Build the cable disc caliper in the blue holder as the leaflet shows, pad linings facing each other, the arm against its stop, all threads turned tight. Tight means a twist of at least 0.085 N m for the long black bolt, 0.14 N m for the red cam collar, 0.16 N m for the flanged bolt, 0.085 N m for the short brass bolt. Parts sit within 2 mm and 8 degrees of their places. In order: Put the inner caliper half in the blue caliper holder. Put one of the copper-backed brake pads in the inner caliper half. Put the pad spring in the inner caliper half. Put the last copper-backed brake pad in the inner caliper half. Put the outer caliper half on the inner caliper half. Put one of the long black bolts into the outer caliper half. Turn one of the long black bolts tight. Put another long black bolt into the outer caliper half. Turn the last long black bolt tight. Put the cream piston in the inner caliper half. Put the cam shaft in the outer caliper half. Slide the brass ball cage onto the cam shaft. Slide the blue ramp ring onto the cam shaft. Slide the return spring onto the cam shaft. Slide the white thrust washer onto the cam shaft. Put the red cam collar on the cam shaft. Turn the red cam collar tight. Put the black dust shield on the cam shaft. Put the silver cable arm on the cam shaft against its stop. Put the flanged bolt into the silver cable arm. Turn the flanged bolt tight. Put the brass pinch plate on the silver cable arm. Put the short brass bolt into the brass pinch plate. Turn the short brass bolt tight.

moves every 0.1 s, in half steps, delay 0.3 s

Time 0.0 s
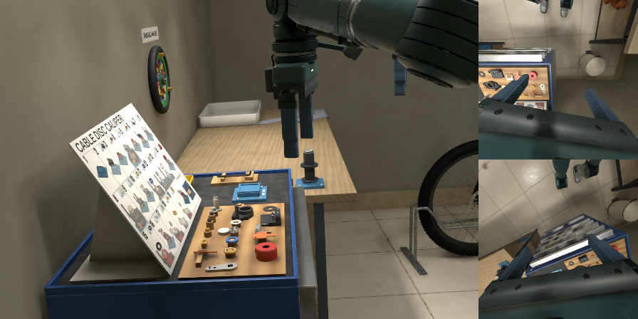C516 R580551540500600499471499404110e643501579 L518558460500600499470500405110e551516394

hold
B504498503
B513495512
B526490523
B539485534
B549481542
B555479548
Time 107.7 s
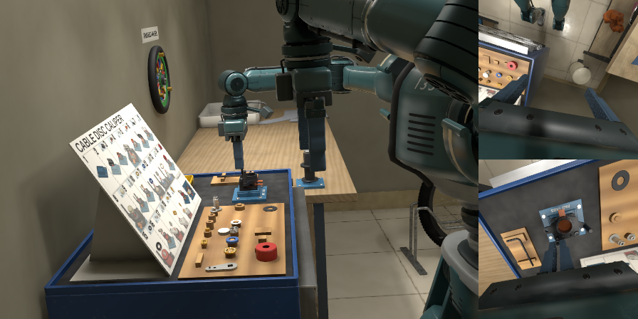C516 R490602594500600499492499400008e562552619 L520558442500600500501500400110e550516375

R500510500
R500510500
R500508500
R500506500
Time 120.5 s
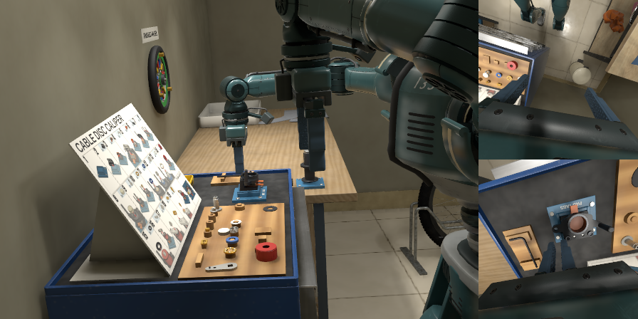C516 R490606599498600500496500400012e564553620 L520558442501600500501500400110e550516375

R491496508
R478488505
R480488501
R488490502
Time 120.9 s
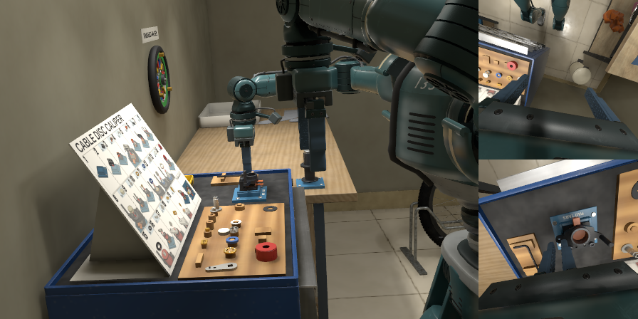C516 R494607600499600500496500400013e568553621 L521558442500600500501500400110e550516375

R496494501
hold
hold
hold
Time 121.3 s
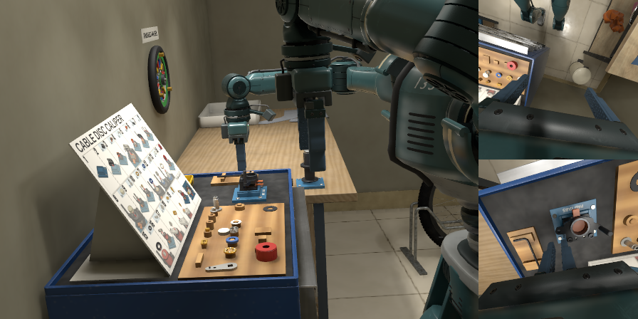C516 R491604600499600500496500400013e564553620 L520558442500600500501500400110e550516375

hold
R497506500
R494510499
R494512499
R497512500
R501506494e498494501
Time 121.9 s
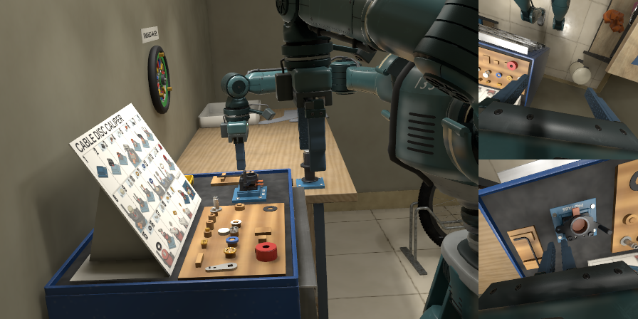C516 R490604600499600500496500400013e564553620 L520558442500600500501500400110e550516375

R501502492
R506498492
R513500497
R519502497
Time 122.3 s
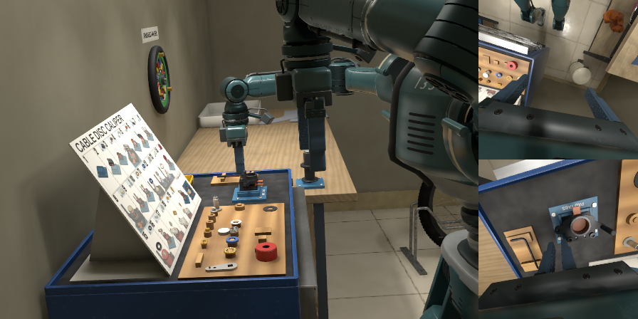C516 R490607600499600500496500400013e563553620 L520558442500600500501500400110e550516375

R519502497
R511500501
R502500506
R485500507
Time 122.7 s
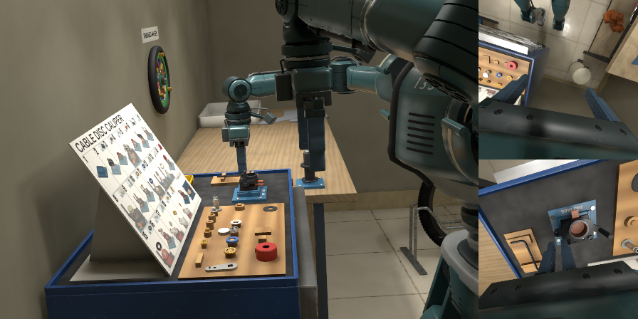C516 R492607599499600500496500400012e565552621 L520558442500600500501500400110e550516375

R470500504
R475500498
R491500492
R509500492
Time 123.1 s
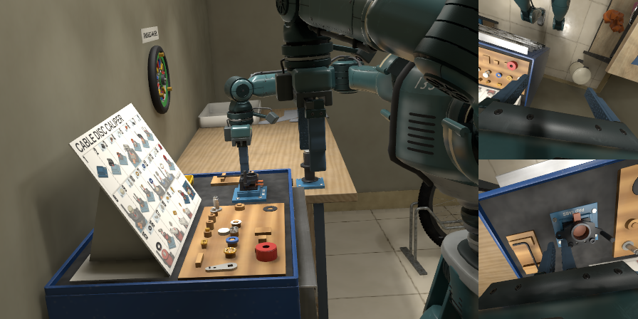C516 R492607600499600500496500400013e565552621 L521558442500600500501500400110e550516375

R522500495
R532502494
R533504496
R523504502
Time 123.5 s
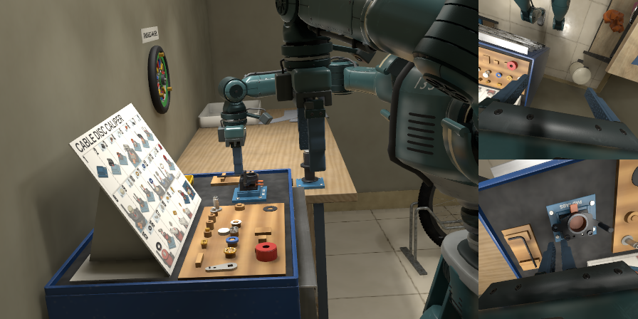C516 R489606599499600500496500400012e563552620 L520558442500600500501500400110e550516375

R511506507
R481500508
R461500504
R468500496
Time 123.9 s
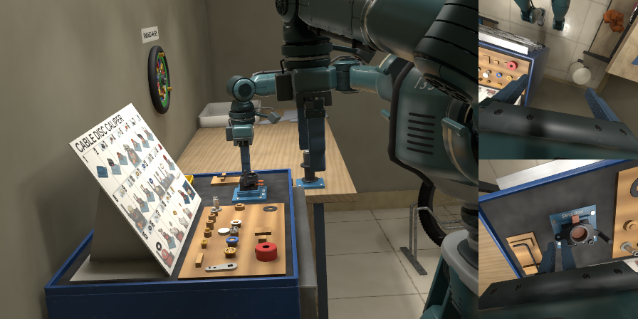C516 R494607599499600500496500400013e567552621 L520558442500600500501500400110e550516375

R490500491
R509498492
R522500495
R530502496
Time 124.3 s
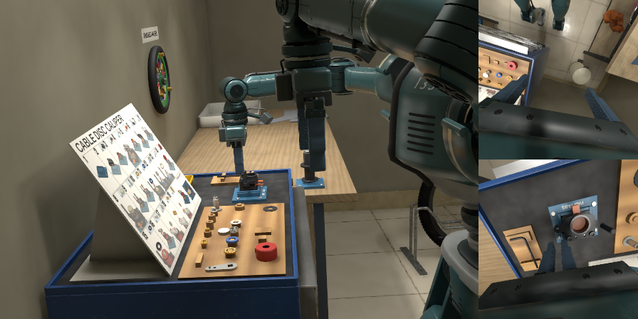C516 R489607600500600500496500400013e562553620 L520558442501600500501500400110e550516375

R530502496
R524504501
R508504506
R482502507
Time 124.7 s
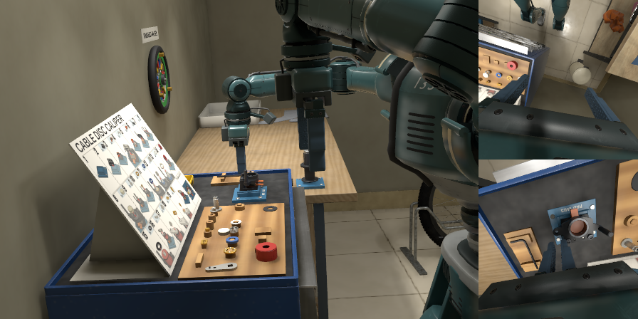C516 R491606599498600500496500400012e565552621 L520558442500600500501500400110e550516375

R461500504
R469500497
R491500492
R511500494
